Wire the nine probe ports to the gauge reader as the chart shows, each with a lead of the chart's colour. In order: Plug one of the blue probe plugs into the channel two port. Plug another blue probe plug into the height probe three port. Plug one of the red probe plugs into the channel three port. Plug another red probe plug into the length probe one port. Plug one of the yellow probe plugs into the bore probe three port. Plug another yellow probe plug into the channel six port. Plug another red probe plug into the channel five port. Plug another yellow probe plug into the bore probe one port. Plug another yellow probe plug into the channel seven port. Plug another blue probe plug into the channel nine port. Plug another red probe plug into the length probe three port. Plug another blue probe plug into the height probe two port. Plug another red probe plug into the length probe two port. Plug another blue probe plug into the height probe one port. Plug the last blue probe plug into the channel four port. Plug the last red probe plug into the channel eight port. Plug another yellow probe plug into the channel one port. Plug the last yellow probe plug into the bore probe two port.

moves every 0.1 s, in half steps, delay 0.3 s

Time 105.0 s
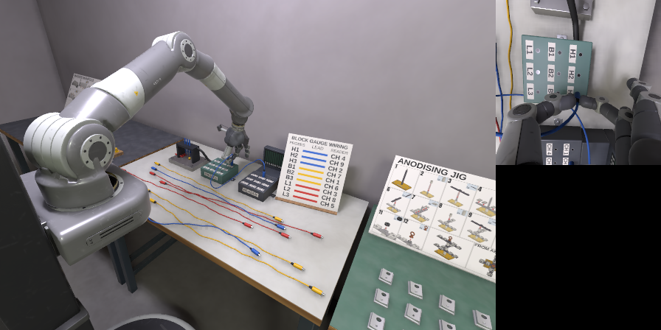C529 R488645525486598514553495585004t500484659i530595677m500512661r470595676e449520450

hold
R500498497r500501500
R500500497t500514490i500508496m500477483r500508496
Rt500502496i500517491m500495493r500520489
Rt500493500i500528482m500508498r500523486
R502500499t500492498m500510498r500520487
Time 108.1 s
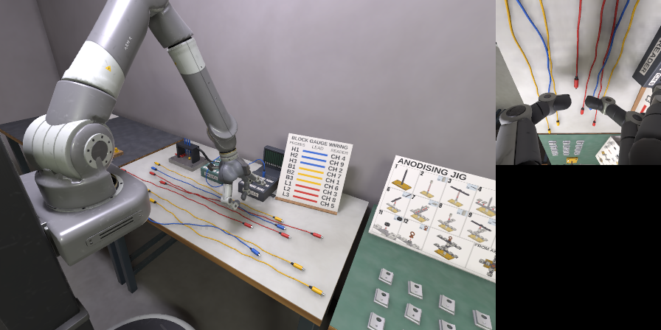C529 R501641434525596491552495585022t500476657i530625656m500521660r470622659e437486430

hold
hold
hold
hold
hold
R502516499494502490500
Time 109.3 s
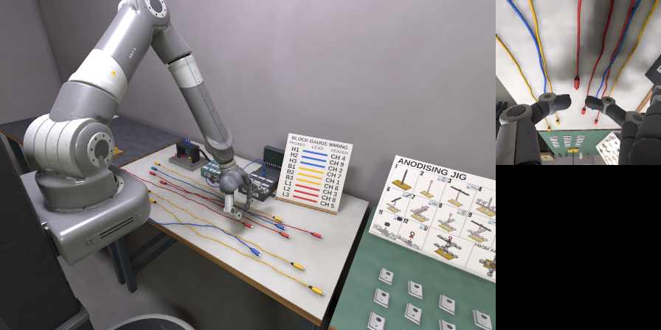C529 R504649433537592485552493585022t500476657i530625656m500521660r470622659e431499443

R502534499489502472500
R501532502493500482500
R500530500496500493500
R502520499
hold
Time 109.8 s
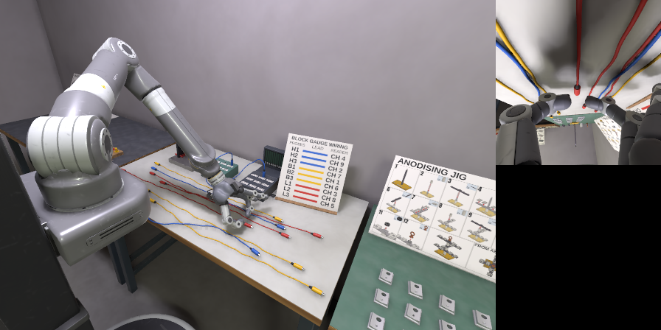C529 R505658432560576474552488585022t500476657i530625656m500521660r470622659e399532459

Rt500500501
R500502500
Rt500502501m500497500r500503497
Rt500504501m500495500
Rt500504501m500495500
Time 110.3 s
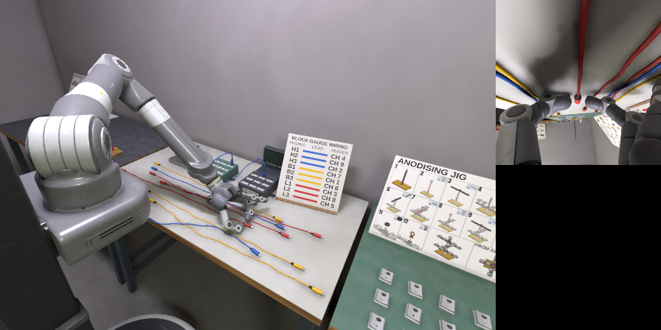C529 R505662432562574473551488585022t500477657i530625656m500521660r470622659e395539460

Rt500504501m500495500r500503497
Rt500503500m500495499
Rt500503500m500495500
Rt500504500m500495500
Rt500504500m500495500
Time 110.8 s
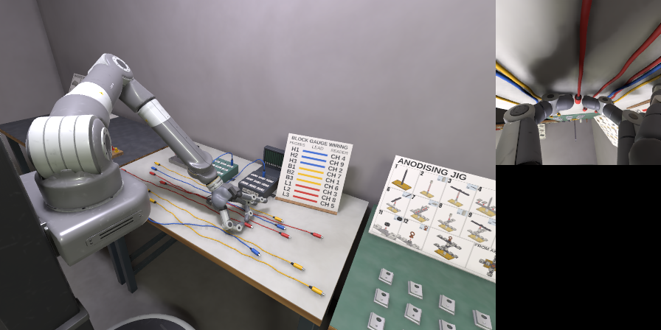C529 R505662432562574473551488585010t500481658i530625656m500515660r470621660e395539460

Rt500500499i500499501m500498499
Rt500502498i500496504m500494496r500502498
Rt500504498i500493506m500492496r500500499
Rt500505498m500492496r500499501
Rm500491496r500499500
R498488501t500506497i500494505m500490495r500500499
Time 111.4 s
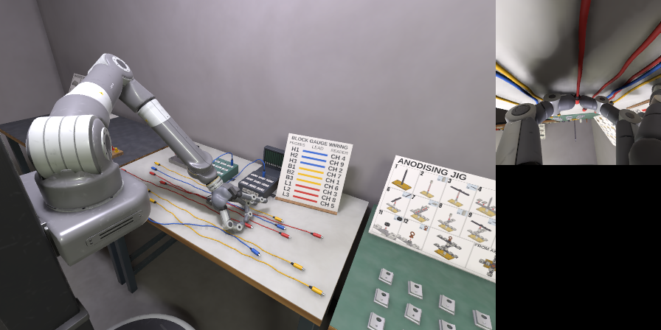C529 R505662432562574473551488585006t500483658i530623658m500511660r470620661e396539460

R494468505500502500500i500493506m500490494r500499500
R493444519503512503500t500507496i500494505m500489493r500493505
R497428534504524507500t500508496m500488493
R510426555508538512500m500487493r500492505
R524428569510548512500i500498501m500487492r500492505e557450496
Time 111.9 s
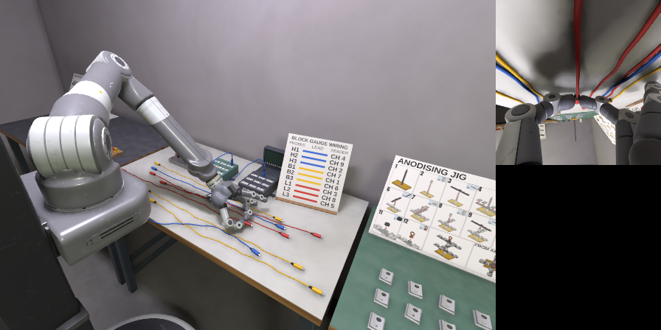C529 R505659433562574473552487585005t500483658i530616664m500511661r470617663e394536459

R535436575513554512500t500509495i500498501m500486491r500492505e584460502
R541448573516556513500m500485491
R540462568518556511500t500510494i500497502m500484490
R539470564519556510500i500495503
R538476560521556509500t500511494m500483489r500499500
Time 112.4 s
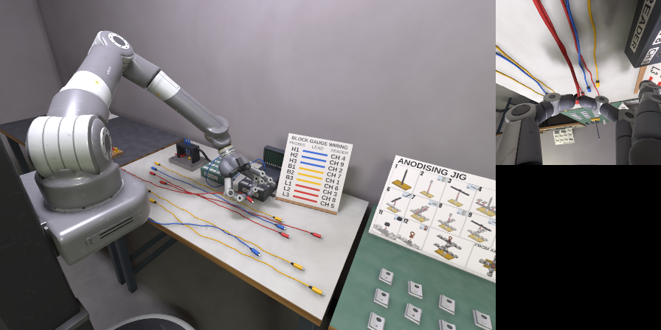C529 R508640448542582461580487559005t500483658i530611668m500511661r470605671e403523457

R537478553524556506500
R534482549525554502500t500512493i500496502m500482488r500498501
R532486546526554499500
R529490543524554498500t500513493i500495503m500480487r500497501
R528490539526552496500t500513492i500495503r500497501
